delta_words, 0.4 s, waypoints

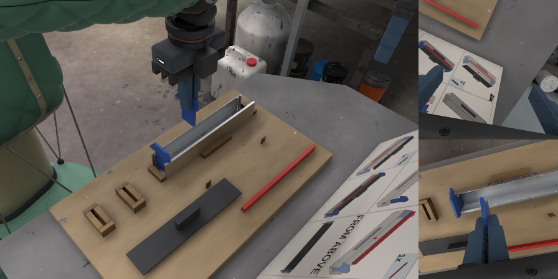R -15 416 460, -1 100 -1, 70 1 71, 3. L 300 299 495, 0 100 0, 53 0 85, 110. Camera 581, 3 75 67, 100 -5 0

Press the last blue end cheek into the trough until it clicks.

R right 110 down 24 away 119 tipaway 0 close 3 L right 0 tipaway 0
